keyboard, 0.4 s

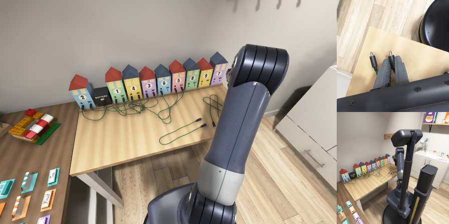R 365 570 488, 33 91 -26, -62 0 -78, 11. Base. Head -16 48. Camera 601, 0 74 67, 100 0 0

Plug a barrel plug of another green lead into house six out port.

> a49 r34 w20 q19 x11
